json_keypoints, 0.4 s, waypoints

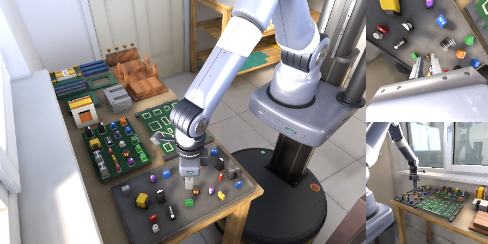R 545 11 62, 1 -1 -100, -66 -75 0, 23. Base. Camera 832 337 655, -48 -58 -66, -76 65 -2
{"arm": {"points": [544.2, 12.2, 181.9, 559.0, 27.1, 61.8, 530.7, -4.7, 61.9]}, "base": [0.0, 0.0, 0.000]}

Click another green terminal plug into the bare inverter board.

{"arm": {"points": [570.2, 40.4, 163.9, 583.2, 58.3, 44.0, 559.7, 22.8, 43.8]}, "base": [0.0, -0.1, 0.000]}
